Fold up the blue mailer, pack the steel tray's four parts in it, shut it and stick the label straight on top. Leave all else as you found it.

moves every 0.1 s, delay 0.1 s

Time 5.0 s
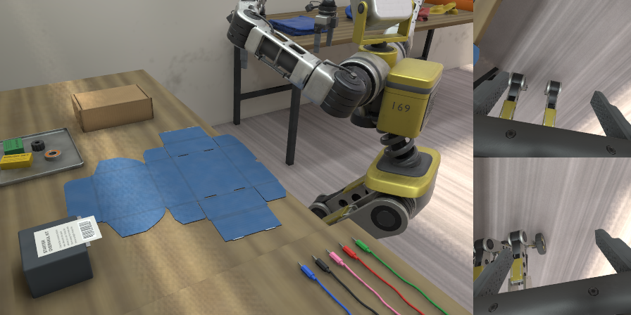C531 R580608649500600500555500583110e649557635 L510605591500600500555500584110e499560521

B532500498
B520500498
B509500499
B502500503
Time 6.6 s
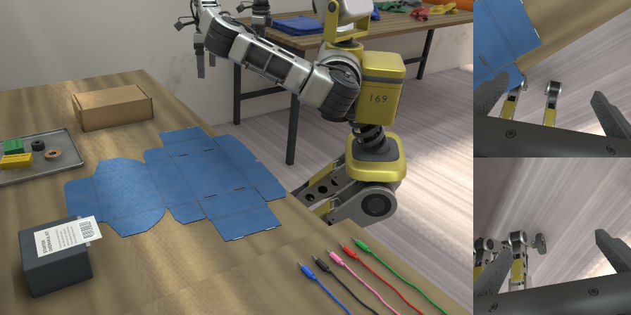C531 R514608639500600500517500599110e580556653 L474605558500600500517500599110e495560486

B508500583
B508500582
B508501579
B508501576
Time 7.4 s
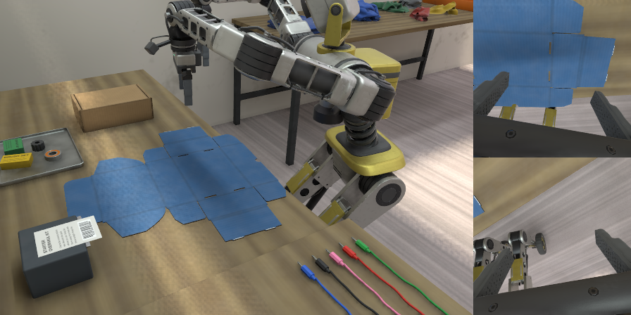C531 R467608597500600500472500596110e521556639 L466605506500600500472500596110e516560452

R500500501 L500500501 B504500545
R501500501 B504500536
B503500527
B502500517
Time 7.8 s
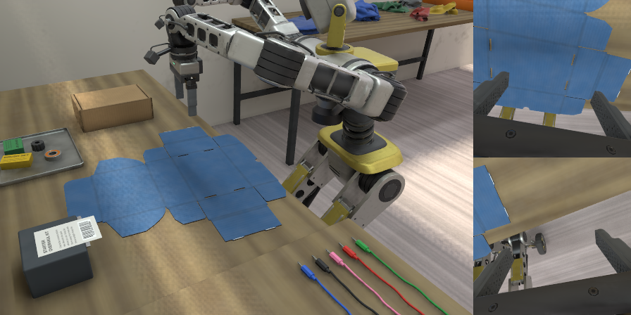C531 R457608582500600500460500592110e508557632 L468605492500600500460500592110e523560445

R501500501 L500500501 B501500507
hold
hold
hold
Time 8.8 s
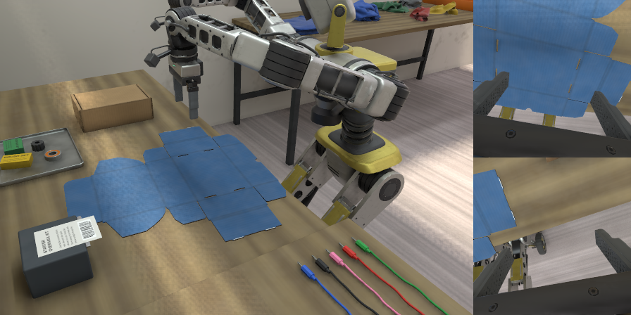C531 R456608580500600499459501591110e507558632 L468605490500600500458500591110e524560445

R500502508498504500500e506505506
R500502509497504500500e506509507
R500503510497505500500e506512508
R500504510496506500500e507514509
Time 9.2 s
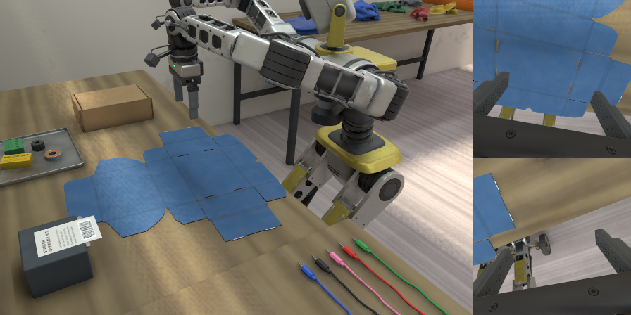C531 R456609584500600495465504594110e509562635 L468605490500600500458500591110e524561445

R500505510496506500500e506515509
R500507509495506499500e506517509
R500509507495506499500e504519508
R500510504495505499500e502522507
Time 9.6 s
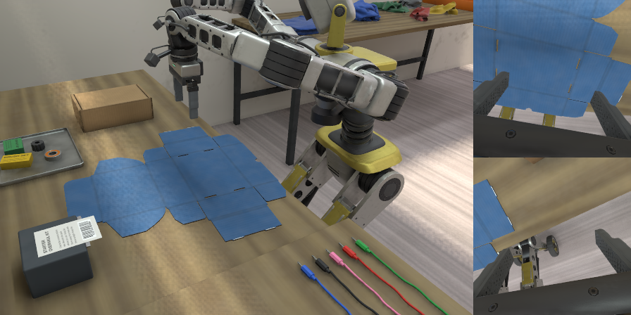C531 R456611588500599488474511596110e512569639 L468605490500600500458500591110e524560445

R499510500494504498500e499522505
R498511497494503498500e498523504
R498511494495502498500e495523502
R498511490495501498500e492523500
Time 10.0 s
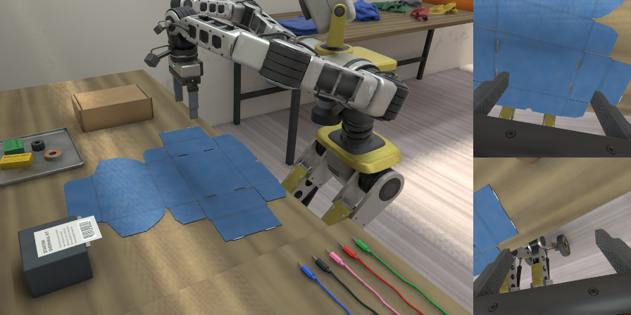C531 R455616588502598480480520596110e510579641 L468605490500600500458500591110e524560445

R497510486495500498500e489521498
R496509483496499498500
R495507480497498499500e483520492
R495505478498497500500e482515491 Le501499500
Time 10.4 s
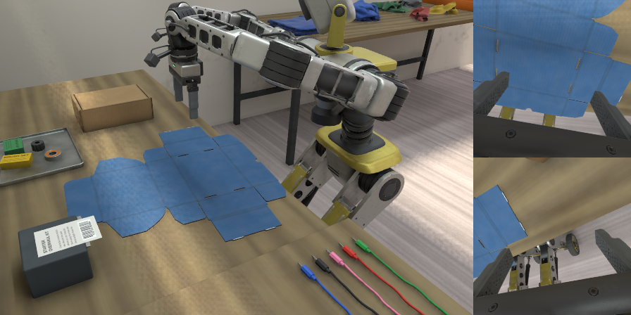C531 R454620581505596474480527594110e505588638 L468605490500600500458500591110e524560445

R495502476499496500500e480509490
R494499474500495501500e477506487
R494497474501494501500e478504486
R495496477502495502500e480500486
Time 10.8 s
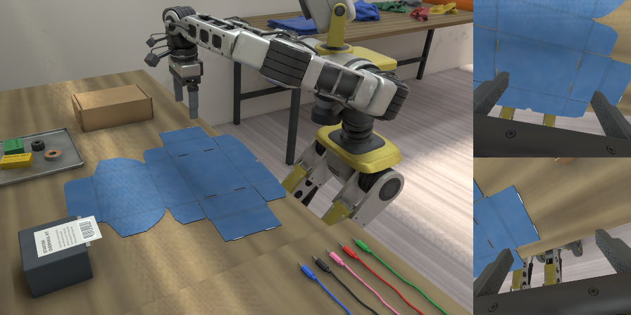C531 R452621571506596473474527593110e496591633 L468605489500600500458500591110e524560445

R495494477503495503500e480495486
R496492479504495503500e481493485
R495491481505496504500e483491485 Le500500500
R495490483505496504500e485488486 Le500499500
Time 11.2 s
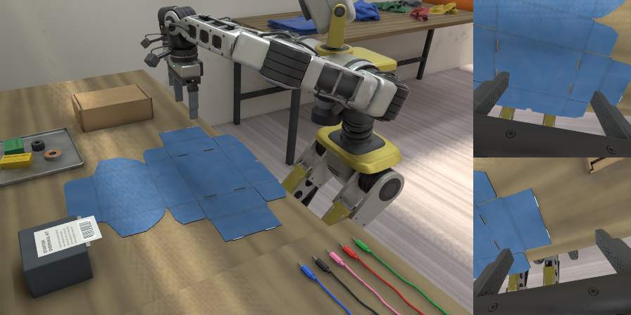C531 R450618562504598479466521592110e488589626 L468605490500600500458500591110e524560445

R496490485505496504500e488487487
R496490488506497505500e489486487
R496490491506498505500e491485488
R497490492505498504500e493486490
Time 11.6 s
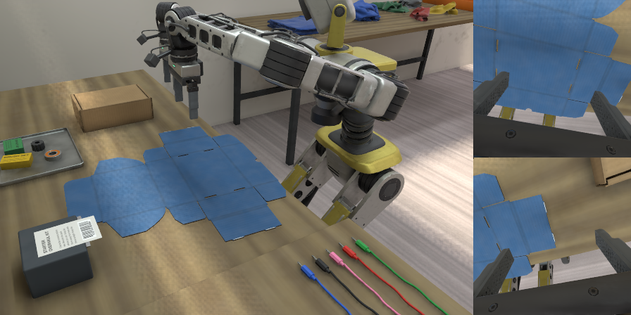C531 R448614556498599487460511591110e484583621 L468605490500600500458500591110e524560445

R497491494504499504500e495488492
R497492495504499504500e496489493
R498493496503499503500e497491494
R498495497503500502500e498493496
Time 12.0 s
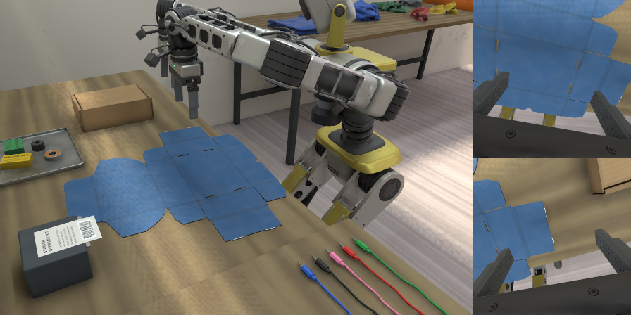C531 R447610553492599493458503591110e482578618 L468605490500600500458500591110e524560445

R499497499502500502500
R499498500
R500499500
hold
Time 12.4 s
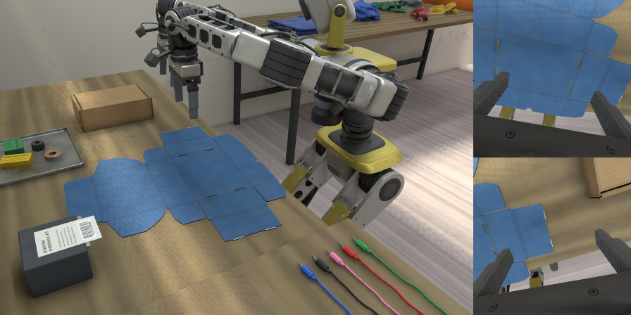C531 R447609553490599496458500591110e482577617 L468605490500600500458500591110e524560445

hold
R496503493500500500493 L499503490500500501493
R491506485500500501476 L498507478499500502477
R485510475499500502500 L496511463499500503500
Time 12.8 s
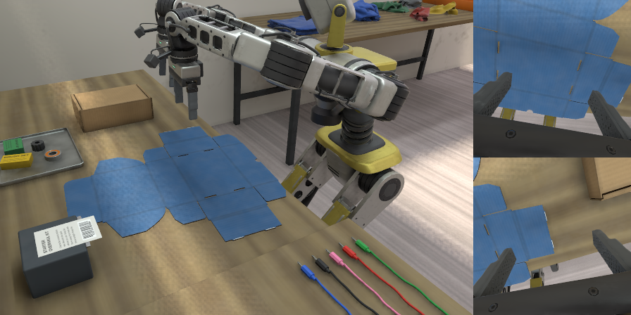C531 R445610550490599495458500591086e480577614 L468607485499600499458500591087e525561442

R481513468499500502482 L495514454499500503485
R479515464499500502500 L495516449498500504500
R478515462499500503482 L495516448498500504484
R477515462499500503500e486498467 L495516449498500504500
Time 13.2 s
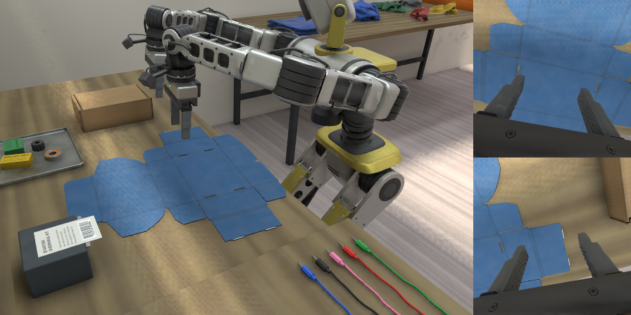C531 R436616535487599494458500591050e473577602 L466613465493600497458500591056e531565429

R477515462499500503482e487499465 L494516448498500504485
R477515463498500503500 L494516448498500504500
R477517464498500503485 L494515448498500504484e516507481
R475521467498500503500 L493518449498500504500
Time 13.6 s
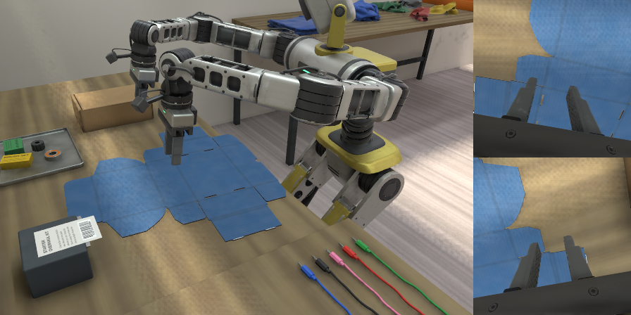C531 R427622519483598492458500591017e468578587 L464620443487599495458500591025e538570419

R474526472499500503492 L491520451498500504488
R473531479499500503500 L486528458498499504500
R473534484498500504492 L480534466498499505494
R474535489 L475539475498500505500
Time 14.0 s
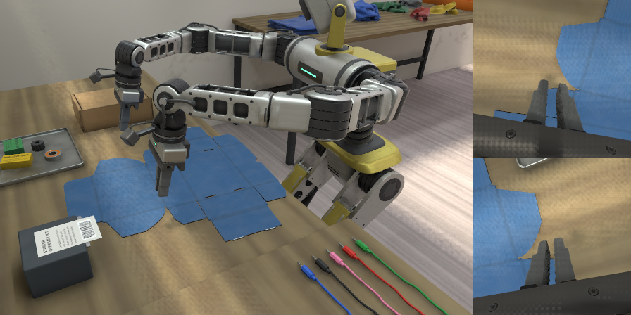C531 R416635509479597491458500591000e467584575 L459631424481598492458499591004e540577416

R476534492499500503500 L474540482498500504495
R483528494 L478536489498500503500
R491523497 L484529494498500503500e488514510
R496518499 L492523498e495509505
